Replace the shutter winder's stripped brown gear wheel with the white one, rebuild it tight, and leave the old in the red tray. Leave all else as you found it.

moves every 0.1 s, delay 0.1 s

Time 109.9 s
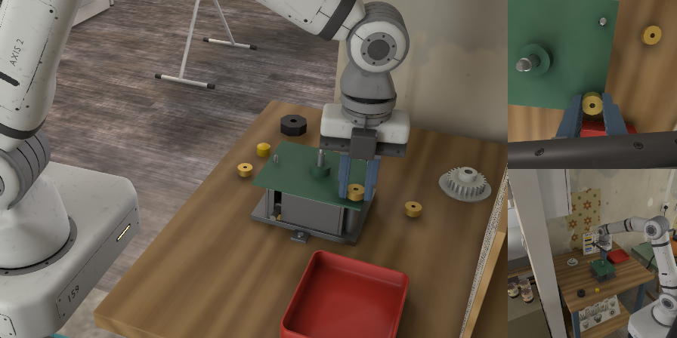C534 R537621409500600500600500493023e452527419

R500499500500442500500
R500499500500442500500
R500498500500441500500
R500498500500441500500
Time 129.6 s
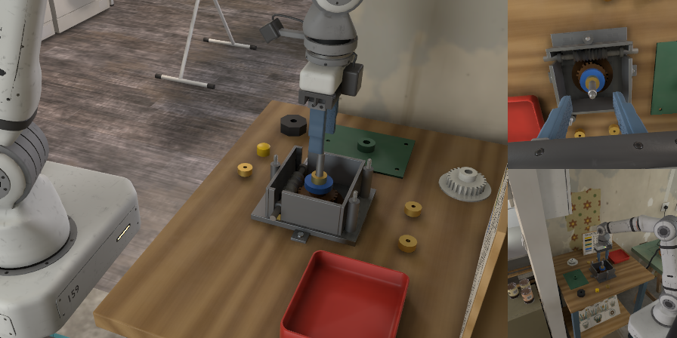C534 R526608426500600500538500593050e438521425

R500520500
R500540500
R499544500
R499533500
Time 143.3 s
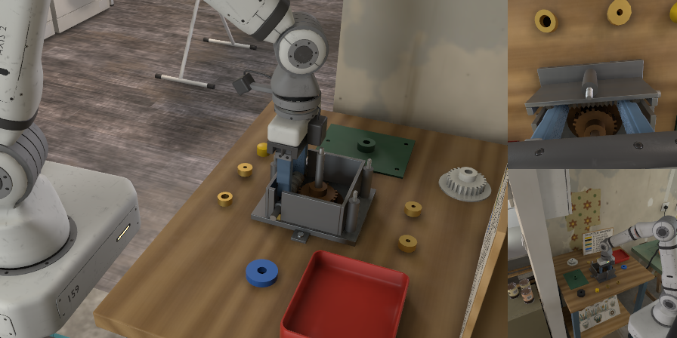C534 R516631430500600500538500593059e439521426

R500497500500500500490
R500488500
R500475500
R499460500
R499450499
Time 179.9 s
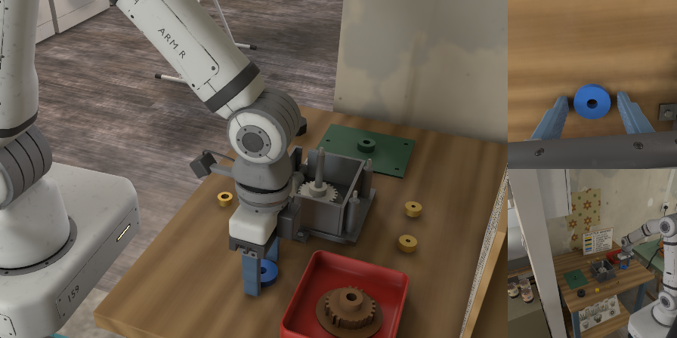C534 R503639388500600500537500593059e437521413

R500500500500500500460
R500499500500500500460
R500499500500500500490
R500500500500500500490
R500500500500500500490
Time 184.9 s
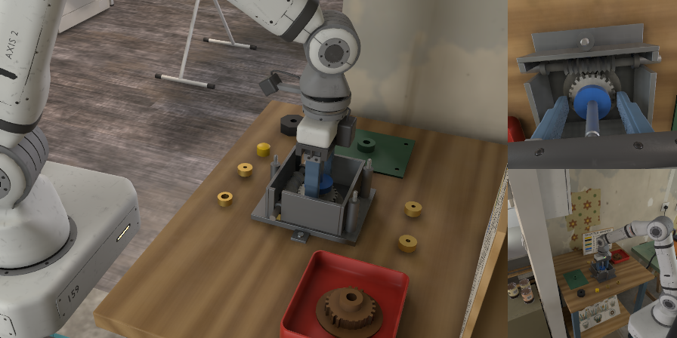C534 R526629426500600500537500593060e446524425

R500461500
R500454500
R490457501
R472467503
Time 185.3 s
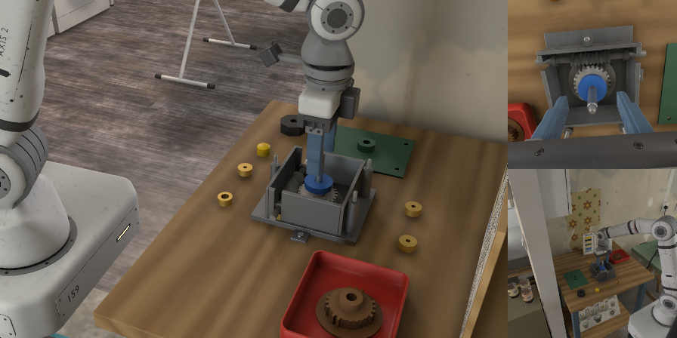C534 R526615426501600500537500593060e440521425

R456482504
R447496504
R446507504
R446515505
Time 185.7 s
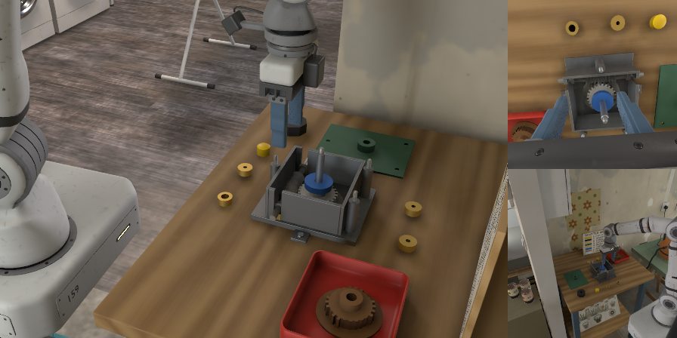C534 R507607427501600500537500593060e417516425

R454526505
R467538503
R482544501
R492542500
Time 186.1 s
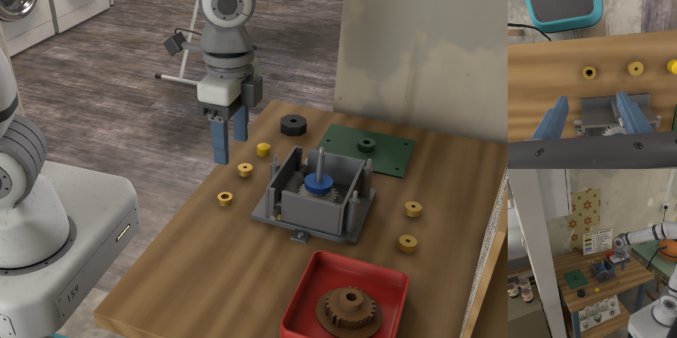C534 R490619429501600500537500593060e410516425

R498529500
R500514500
hold
hold
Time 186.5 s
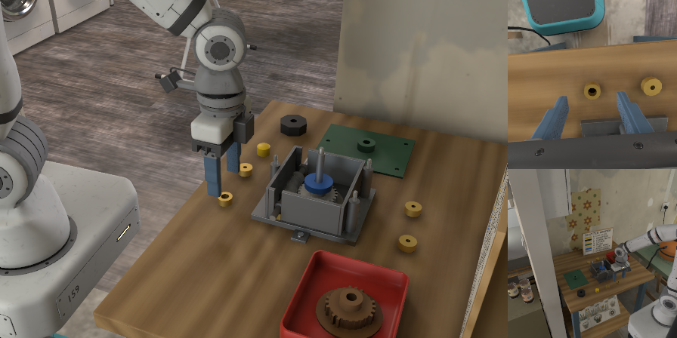C534 R489630429500600500537500593060e415516425

hold
hold
R500510500500500500482
R500520500
R500523500
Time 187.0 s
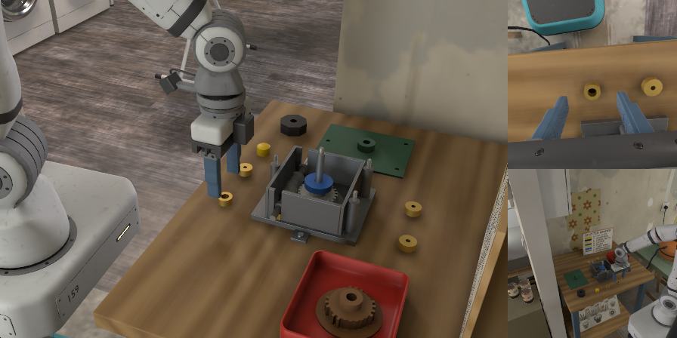C534 R489632429500600500537500593053e418516425

R500517500
R499509500
hold
hold
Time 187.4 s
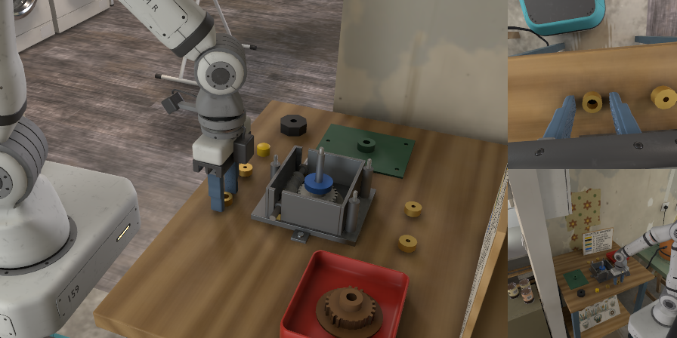C534 R489639429500600500537500593042e421517425

hold
R501499500500500500460
R501500500500500500460
R500500500500500501461
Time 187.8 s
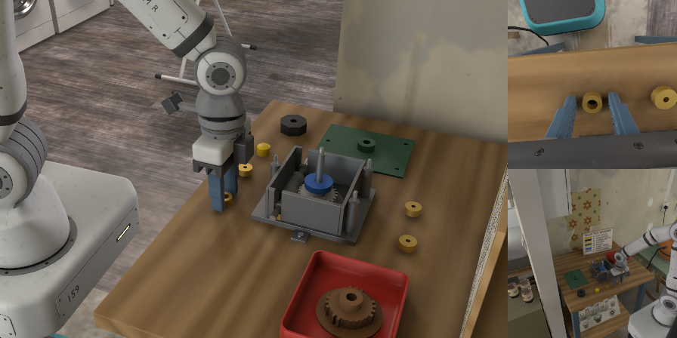C534 R489638429500600500537500593035e421517425

hold
hold
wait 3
R500494500
R500486500
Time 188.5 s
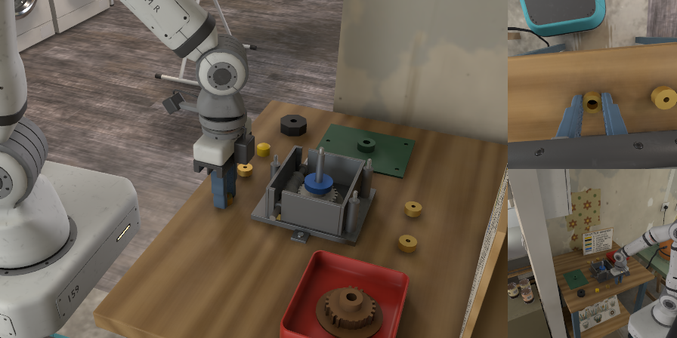C534 R489638429500600500537500593023e422517425

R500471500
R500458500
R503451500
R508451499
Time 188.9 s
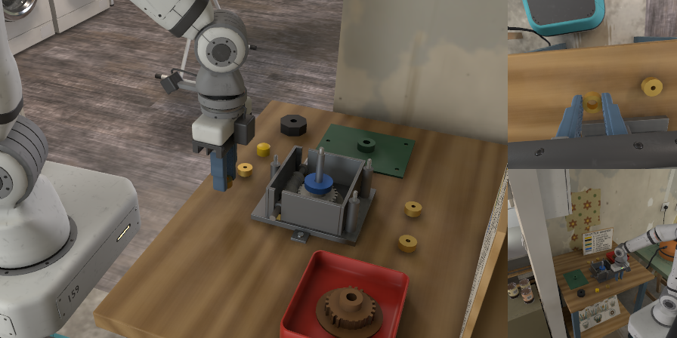C534 R489627429500600500537500593023e413516425

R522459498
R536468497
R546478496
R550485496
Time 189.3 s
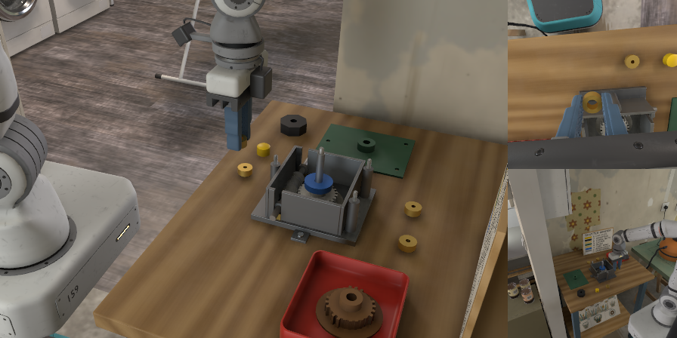C534 R497610428500600500537500593023e412516425

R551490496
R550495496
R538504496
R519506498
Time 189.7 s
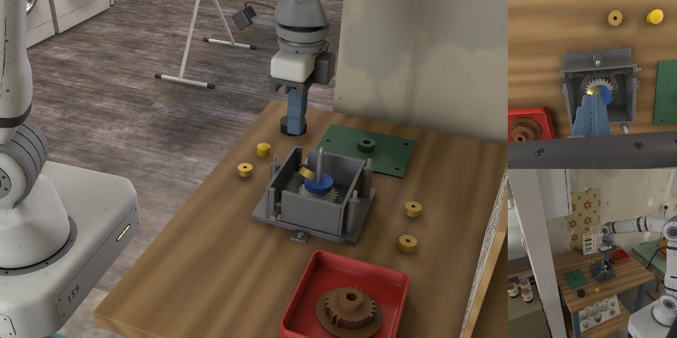C534 R518605427499600500537501593000e431518425

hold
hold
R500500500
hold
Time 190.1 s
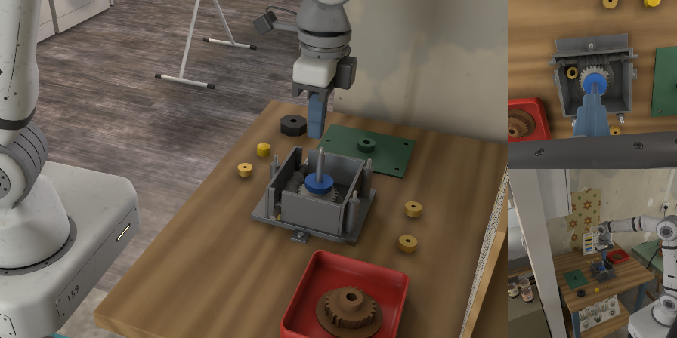C534 R523606426499600500537500593000e435520425

hold
R491501504500500500540
R483503508500500500540
R481507510500500500540
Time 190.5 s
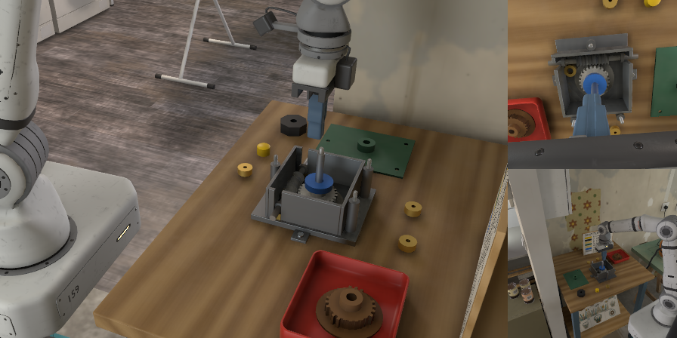C534 R522606427499600500537500593000e434520425

R485512508500500500540
R492518505500500500540
R496521502500500500540
R499523500500500500540
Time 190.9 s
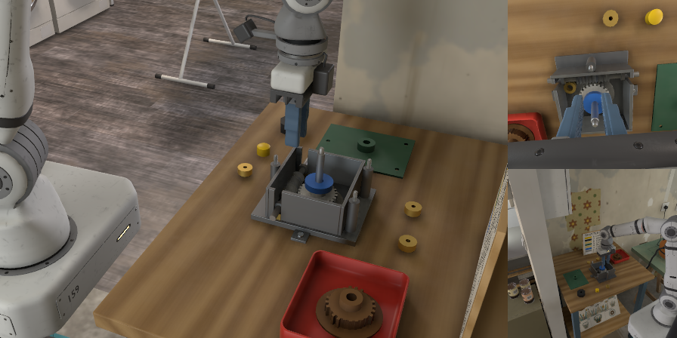C534 R516611430500600500537500593026e430518426

R500523500500500500537
R500522500
R500522500
R500521500
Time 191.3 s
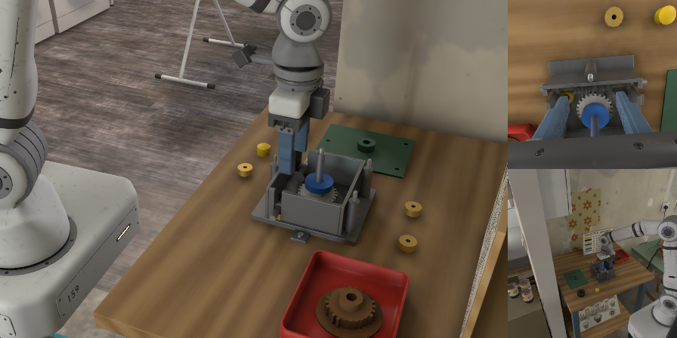C534 R516622430500600500537501593067e435520426

R499520500
R499516500
R500512500
R500507500
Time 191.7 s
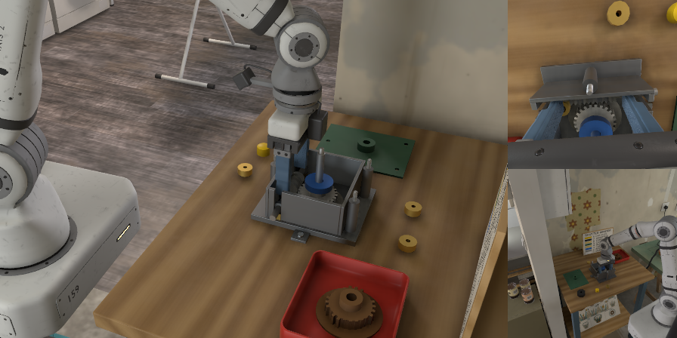C534 R516629430500600500537500593072e438521426

hold
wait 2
R500500500500500500460
R500500500500500500460
R500499500500500500460
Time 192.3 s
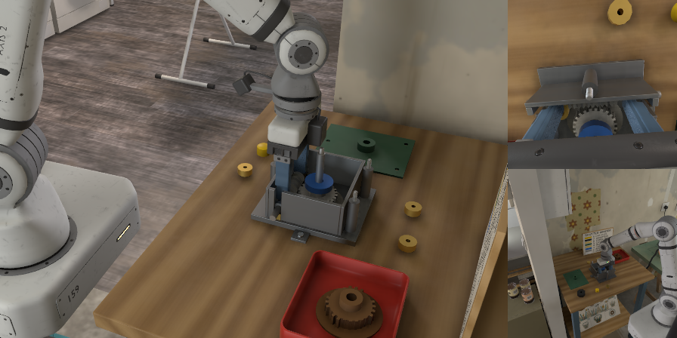C534 R516631430500600500537500593072e439521426

hold
R500500500500500500460
R500500500500500500490
R500496500500500500490
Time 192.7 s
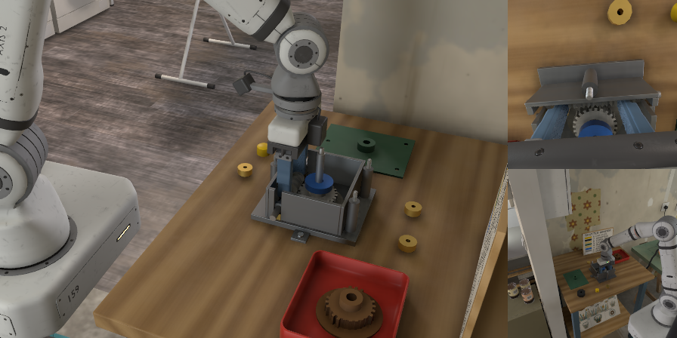C534 R516631430500600500537500593060e439521426

R500487500500500500490
R500473500
R500460500
R499450499
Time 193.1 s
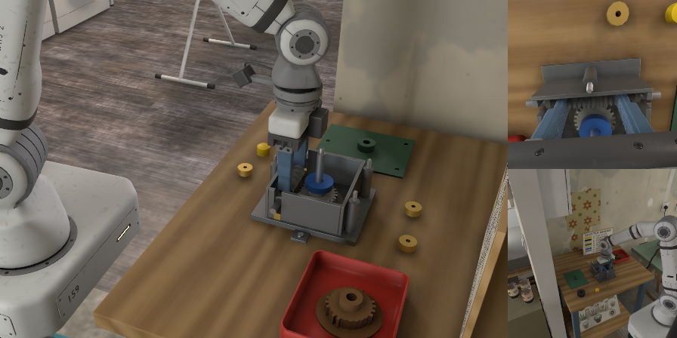C534 R516626430500600500537501593059e436520426

R498446497
R491453488
R479470473
R469486462
